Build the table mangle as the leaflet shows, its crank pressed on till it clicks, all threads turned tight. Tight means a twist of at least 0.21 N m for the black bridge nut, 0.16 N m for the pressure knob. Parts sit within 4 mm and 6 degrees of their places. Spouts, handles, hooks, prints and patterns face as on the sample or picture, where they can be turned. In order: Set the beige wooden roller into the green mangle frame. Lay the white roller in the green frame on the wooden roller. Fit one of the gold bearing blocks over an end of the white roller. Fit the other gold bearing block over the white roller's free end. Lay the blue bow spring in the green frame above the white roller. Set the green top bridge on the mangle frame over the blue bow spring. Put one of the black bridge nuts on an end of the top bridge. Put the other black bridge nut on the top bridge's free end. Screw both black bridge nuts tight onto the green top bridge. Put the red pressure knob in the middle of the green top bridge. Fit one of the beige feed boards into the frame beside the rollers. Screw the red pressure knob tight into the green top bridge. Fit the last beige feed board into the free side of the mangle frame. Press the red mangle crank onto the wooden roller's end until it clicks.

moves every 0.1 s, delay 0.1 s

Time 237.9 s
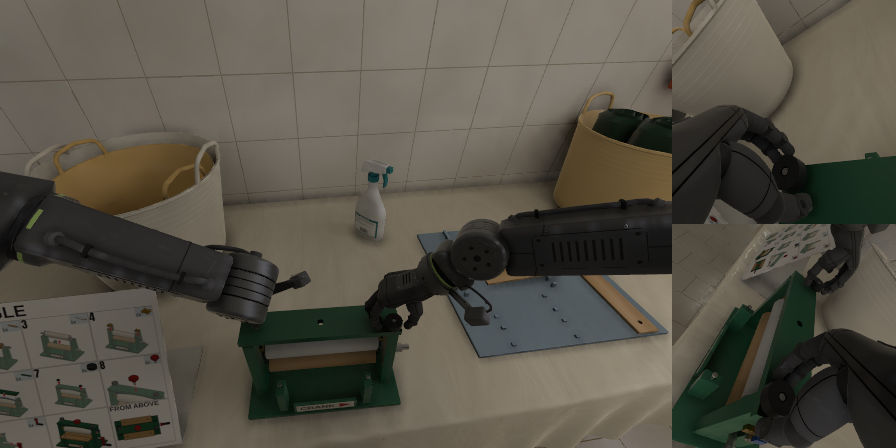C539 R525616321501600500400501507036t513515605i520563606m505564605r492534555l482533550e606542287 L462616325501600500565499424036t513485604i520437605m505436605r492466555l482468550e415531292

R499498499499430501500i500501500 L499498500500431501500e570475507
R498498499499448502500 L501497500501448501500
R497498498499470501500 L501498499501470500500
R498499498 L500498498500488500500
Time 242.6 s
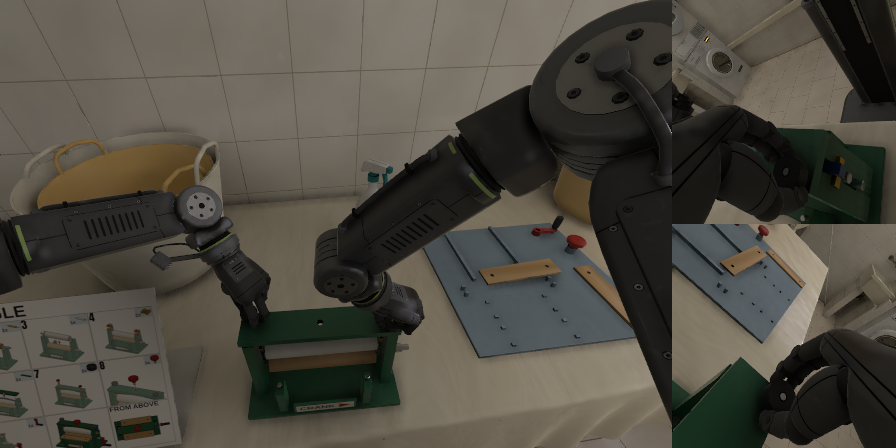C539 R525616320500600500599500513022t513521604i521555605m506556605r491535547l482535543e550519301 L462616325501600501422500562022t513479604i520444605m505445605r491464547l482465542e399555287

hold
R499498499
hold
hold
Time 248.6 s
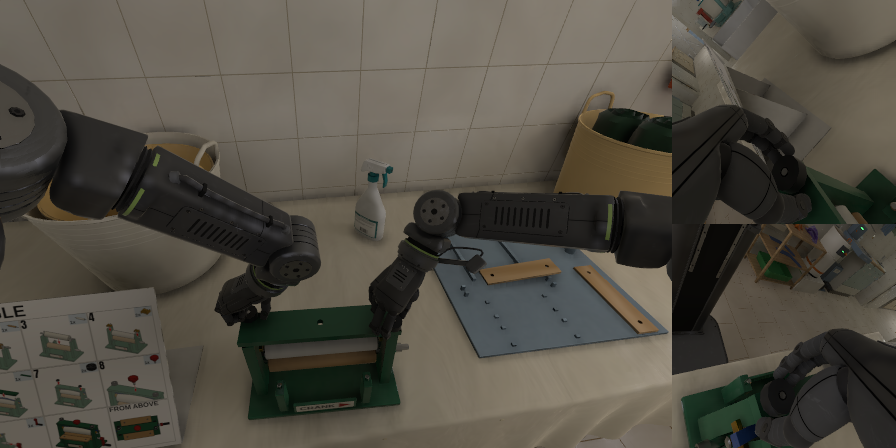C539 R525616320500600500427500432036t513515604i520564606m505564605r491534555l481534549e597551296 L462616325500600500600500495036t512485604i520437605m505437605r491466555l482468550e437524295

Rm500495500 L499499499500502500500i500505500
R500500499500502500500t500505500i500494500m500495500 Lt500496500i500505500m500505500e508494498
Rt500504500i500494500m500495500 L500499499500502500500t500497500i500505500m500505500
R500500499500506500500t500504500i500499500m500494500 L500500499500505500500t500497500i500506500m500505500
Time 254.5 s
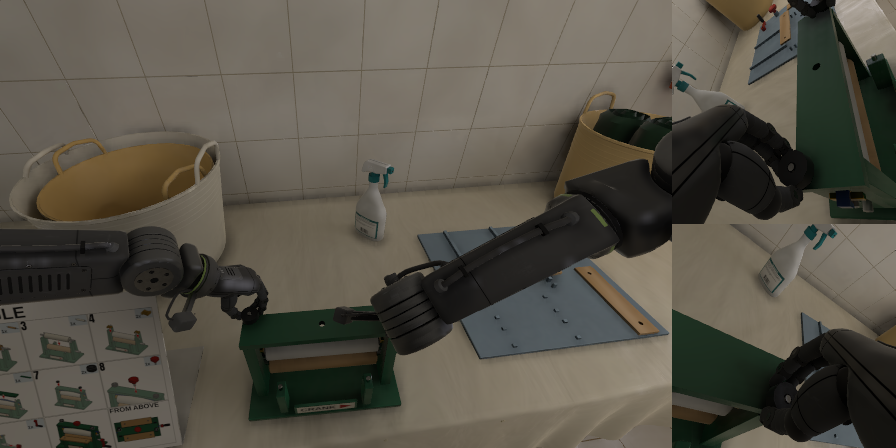C540 R524617319500600500527500596020t514524604i520554605m505558605r492536547l482535543e584535300 L462617326498600500418498443016t509475604i519443606m505451603r492464547l482465543e389541272

hold
Rt501512496i499494498m500490497
Li500513496m500503499
L503498495500504500500t506479492i499518494m500507497e499509501
L504498495499509500500t506475490i499520493m500509496e497516501
L504498494499514500500t506473489i498521493m500509496
L504498494499516499500i498522492
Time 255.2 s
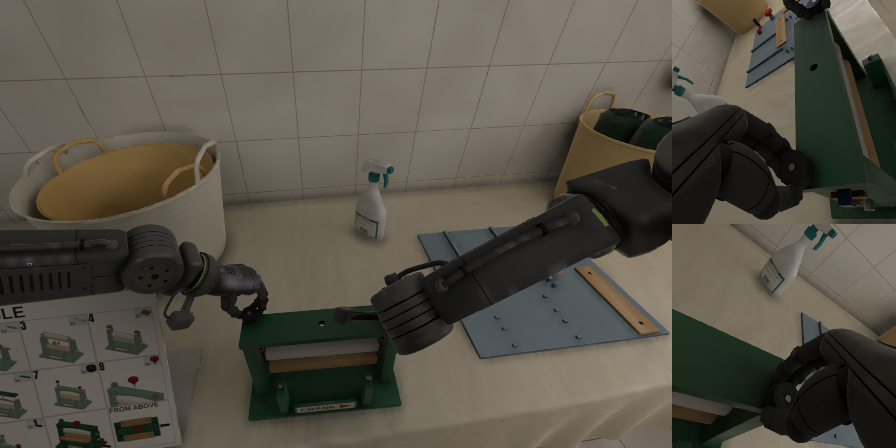C540 R524616319501600500527500596020t514524604i520554605m505558605r492536547l482535543e584535300 L462616326497600500415498448014t509474603i519443606m505453603r492464547l482465543e388543272

L503498493499514499500t507473489m499508496
Lm499509496
L503498493
hold
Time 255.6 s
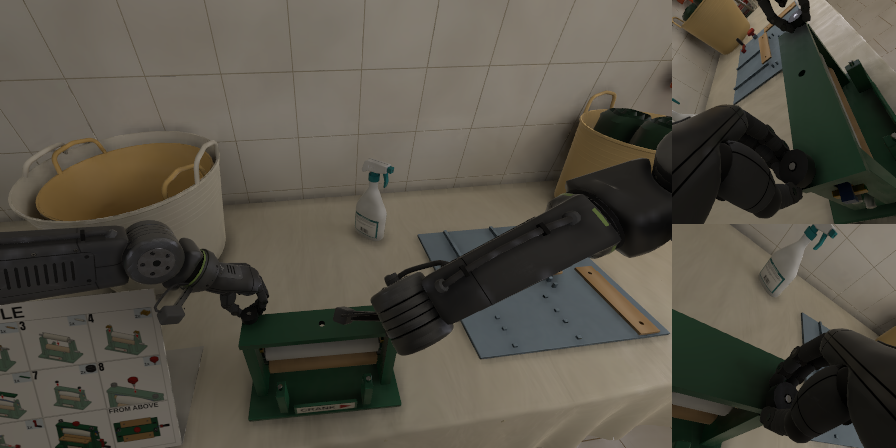C540 R524616319501600499527500596020t514524604i520554605m505558605r492536547l482535543e584535300 L462616326498600500409498459012t510474604i517444606m505454603r492464547l482465543e388546272

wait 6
Rt500512497
hold
hold
hold
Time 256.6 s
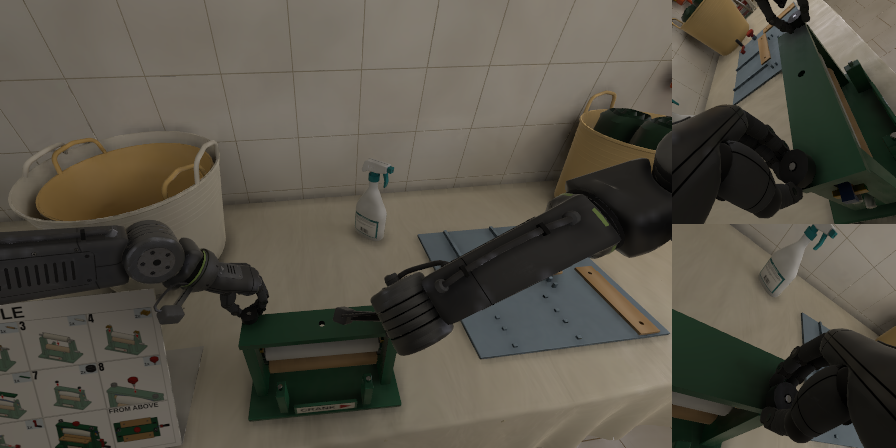C540 R524616319501600500527500596020t513524604i520554605m505558605r492536547l482535543e584535299 L462616326498600500408498460012t510474604i517444606m505454603r492464547l482465543e388546272

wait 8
Lt505473488m499508496
hold
hold
hold
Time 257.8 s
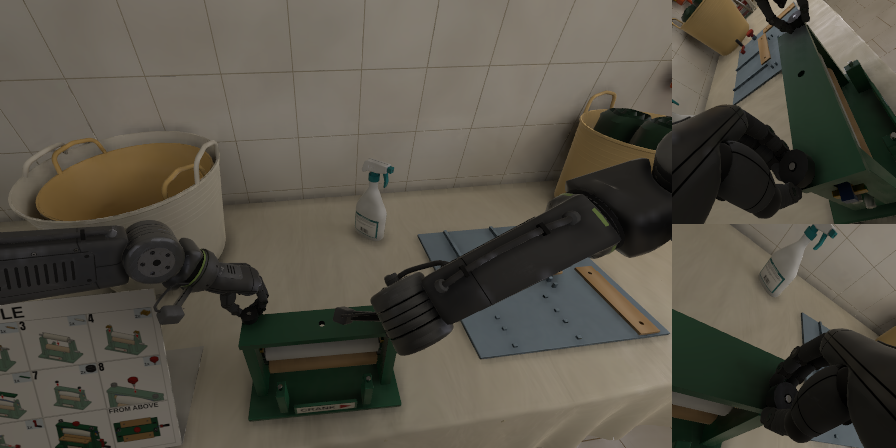C540 R524616319501600499527500596020t513524604i520554605m505558605r492536547l482535543e584535300 L462616326498600500408498460012t509474604i517444606m504454603r492464547l482465543e388546272

hold
hold
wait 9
Lt505474489i501521493m500507497
hold
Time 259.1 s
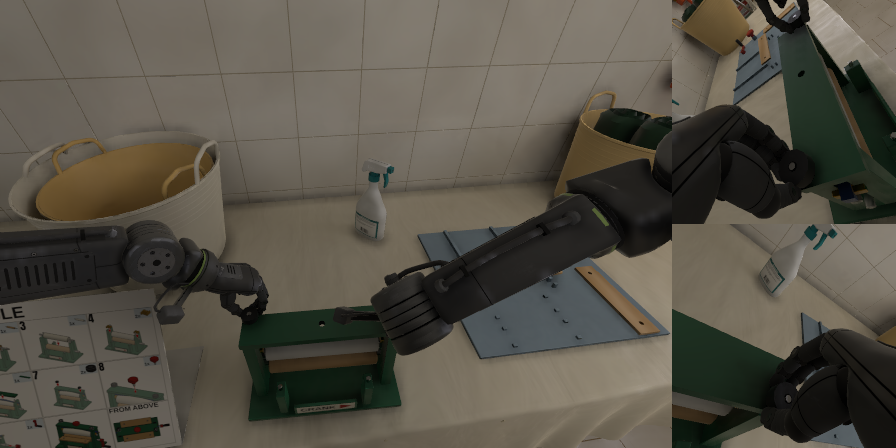C540 R524616319501600499527500596020t513524604i520554605m505558605r492536547l482535543e584535300 L462616326498600500409498460012t509473603i517444606m504454603r492464547l482465543e388546272

Lt507473488i500522492m500509495
hold
Lt508475489i499523492m500504498
hold
hold
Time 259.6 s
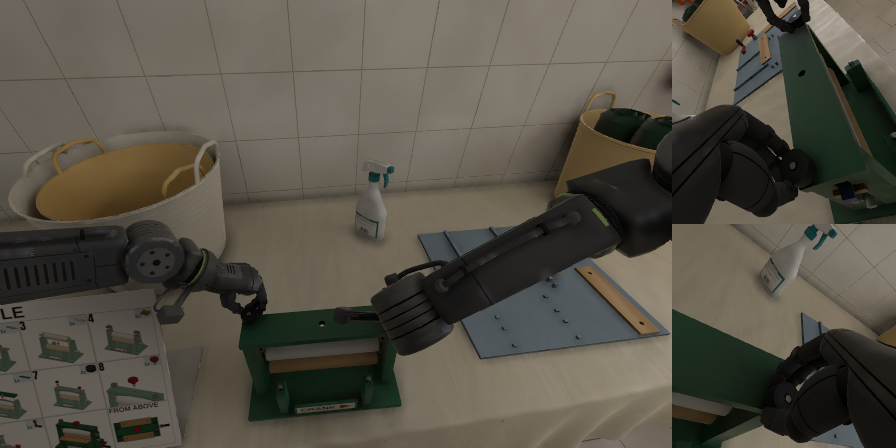C540 R524616319501600499527500596020t513524604i520554605m505558605r492536547l482535543e584535299 L462616326498600500409498460006t507471603i518444607m504461600r492464547l482465543e388546272

Lt508474488i499524491
hold
hold
hold
hold
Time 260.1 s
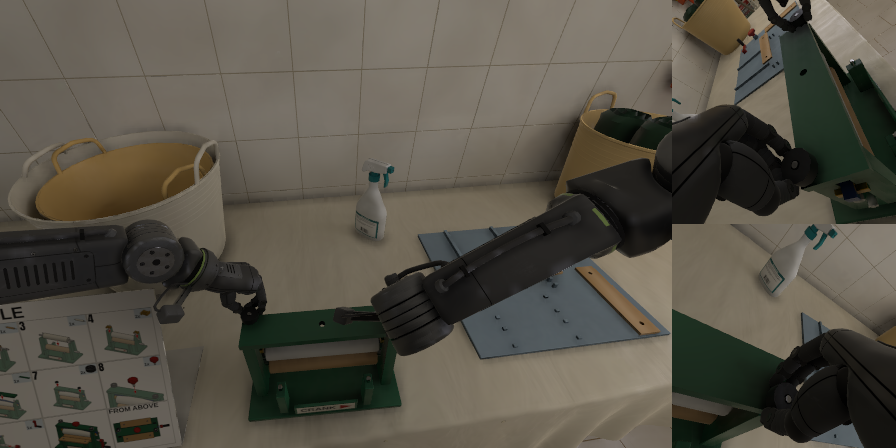C540 R524616319501600499527500596020t513524604i520554605m505558605r492536547l482535543e584535299 L462616326498600501409499459005t508470603i519444607m504461600r492464547l482465543e388546272

hold
hold
hold
hold
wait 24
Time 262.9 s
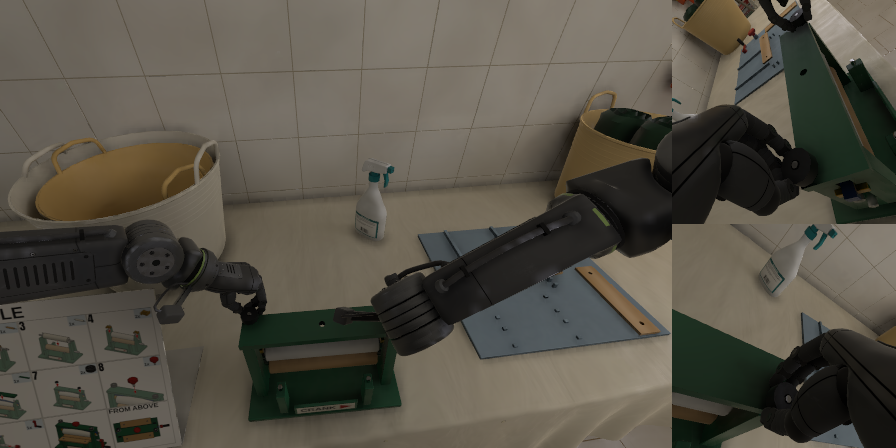C540 R524616319501600499527500596020t513524604i520554605m505558605r492536547l482535543e584535299 L462616326498600501409499459005t508470603i519444607m504461600r492464547l482465543e388546272

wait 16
Rt499512496i498495499m500489496
hold
hold
hold
hold
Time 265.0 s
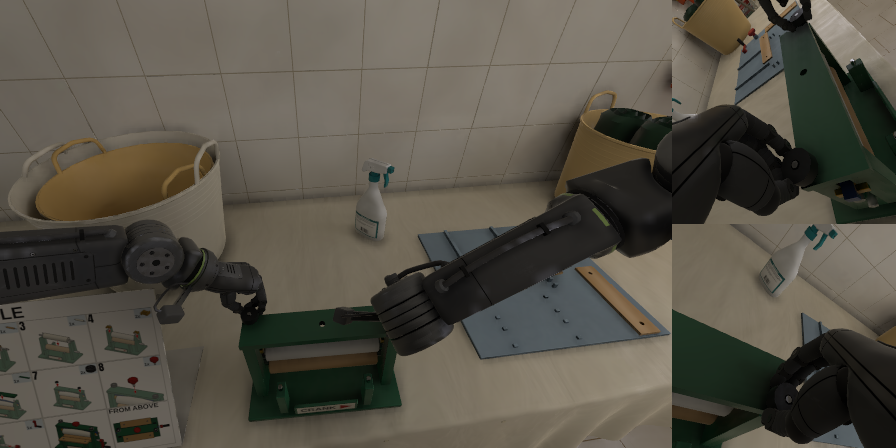C540 R524616319501600499527500596020t512523604i519554605m505558605r492536547l482535543e584535299 L462616326498600501409499459005t508470603i519444607m504461600r492464547l482465543e388546272

hold
hold
hold
hold
hold
hold
hold
Rt501513497
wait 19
R502499497 L502498497500500500500
hold
